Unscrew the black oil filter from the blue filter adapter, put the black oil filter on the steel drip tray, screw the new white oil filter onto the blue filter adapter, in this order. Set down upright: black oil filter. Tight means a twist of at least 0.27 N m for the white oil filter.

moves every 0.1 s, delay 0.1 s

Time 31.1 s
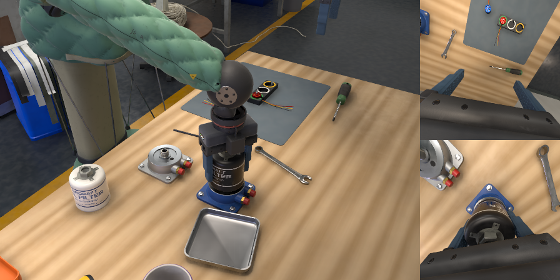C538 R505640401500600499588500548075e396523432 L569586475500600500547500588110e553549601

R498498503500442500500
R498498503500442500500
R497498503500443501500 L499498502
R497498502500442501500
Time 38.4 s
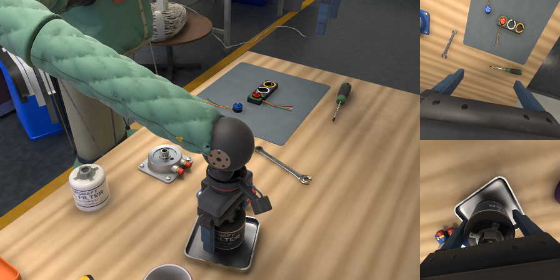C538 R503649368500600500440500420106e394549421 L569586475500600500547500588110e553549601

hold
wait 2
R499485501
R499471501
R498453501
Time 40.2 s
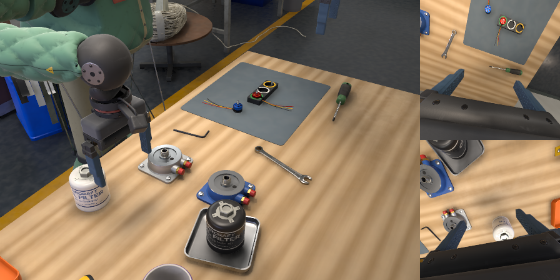C538 R452622387501600499439500421110e330567426 L568586475500600500547500588110e553549600

R457502518e475562511
R461505516e479551513
R472512511e487531510
R486514507e494513505
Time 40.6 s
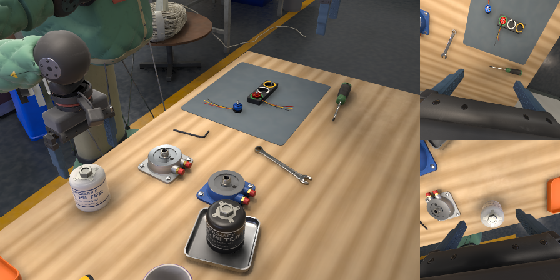C538 R434623394501600499439500421110e316597432 L569586475500600500547500588110e553550600

R495508504 L500499502
R498502502
hold
hold
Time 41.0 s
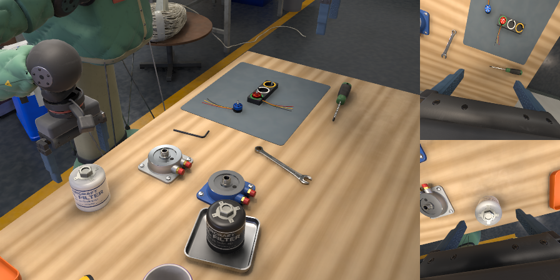C538 R431627395500600500439500421110e314602434 L569586475500600500547500588110e553550600

R499508503500501500500 L499498502
R499520506
R498531506
R498537505
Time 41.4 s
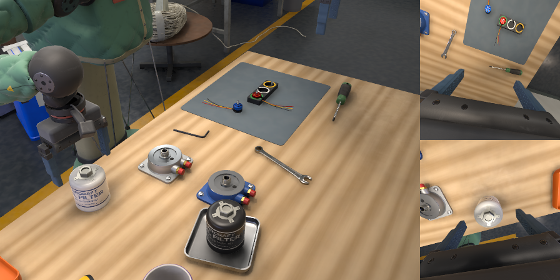C538 R430632396500600500438500421110e313604435 L569586475500600500547500588110e553550600

R499536503500500500500
R500533503e500495499
R500522502
R499512502
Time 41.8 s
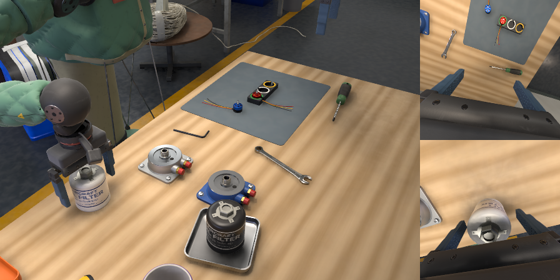C538 R430648397500600500438500421110e311608437 L569586475500600500547500588110e553550600

R499504502
R499500502
hold
R500498501500500500460
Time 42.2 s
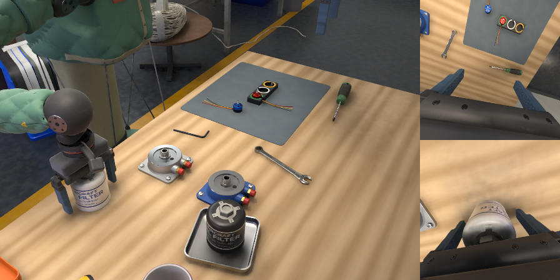C538 R430652397500600500438500421110e310609437 L569586475500600500547500588110e553550600

R500498501500500500460
R499498502500500500460
R499498502500500500460
R500498501500500500460
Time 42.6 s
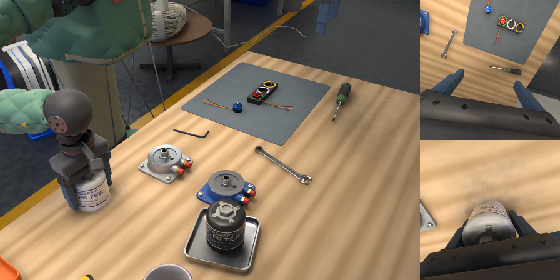C538 R430652397500600500438500421082e310609437 L569586475500600500547500588110e553550600

R500498501500500500490
R499498501500500500490
R499498502500500500490
hold
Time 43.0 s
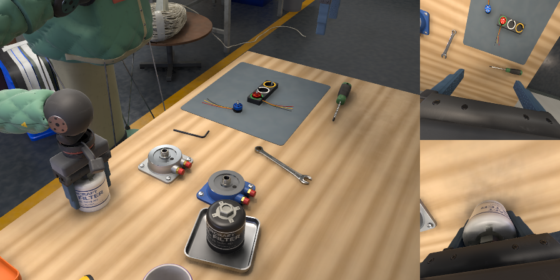C538 R430652397500600500438500421075e310609437 L569586475500600500547500588110e553550600

hold
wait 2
R499486501500499500500
R501473501
R507458502
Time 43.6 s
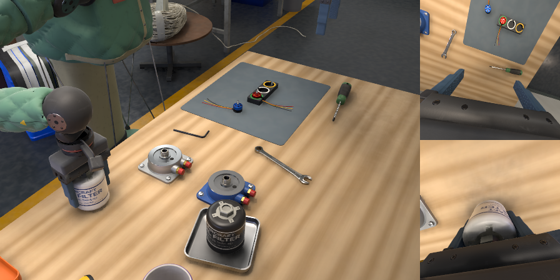C538 R430649397500600500439500421075e310609437 L569586475500600500547500588110e553550600

R514452503
R526464503500499500500
R537480503
R542491503500499500500
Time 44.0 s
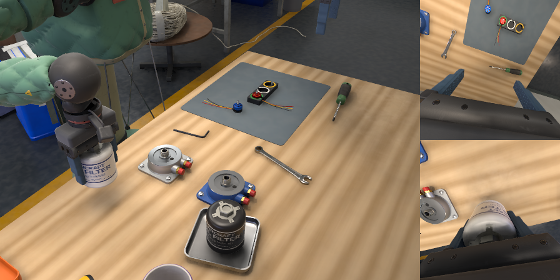C538 R439634398500600501439500420075e316597432 L569586475500600500547500588110e553550600

R544494503
R543496503
R548497504499499499500
R553497504e566442492
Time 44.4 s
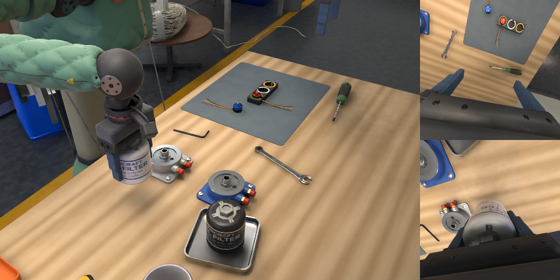C538 R455633398499600501440500420075e332564425 L569586475500600500547500588110e553550600

R555497504500499499500e569455494
R556498504e571465496
R557497504500499499500e572473498 L499498501
R556498505e571480500
